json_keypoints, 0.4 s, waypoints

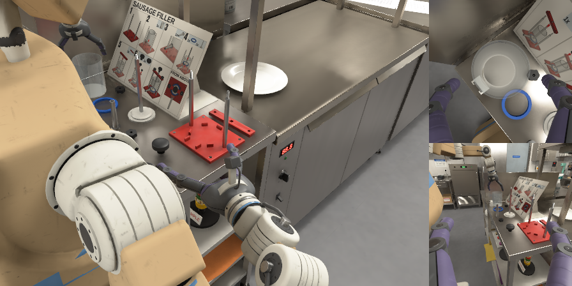R 260 -90 279, 18 98 -7, 98 -18 -3, 126, tips 0 -74 146, 0 74 147. L 360 679 162, 25 32 -91, 87 -49 6, 116, tips 0 66 146, 0 -66 146. Base. Camera -97 -548 778, 51 59 -62, 78 -63 4
{"right": {"points": [238.4, -207.2, 287.7, 188.5, -76.1, 281.4, 332.0, -103.0, 276.8], "thumb": [0.0, -74.4, 146.1], "index": [0.0, 73.6, 146.7]}, "left": {"points": [330.3, 640.6, 271.4, 418.8, 645.8, 165.9, 301.2, 712.8, 157.7], "thumb": [0.0, 66.5, 146.3], "index": [0.0, -65.8, 146.5]}, "base": [0.0, 0.0, 0.000]}

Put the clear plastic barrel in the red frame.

{"right": {"points": [238.2, -207.3, 287.3, 188.3, -76.1, 281.0, 331.8, -103.1, 276.3]}, "left": {"points": [329.8, 641.9, 264.8, 413.7, 638.8, 155.5, 306.7, 722.5, 155.4], "thumb": [0.0, 66.4, 146.3], "index": [0.0, -66.1, 146.4]}, "base": [0.2, -0.2, 0.000]}
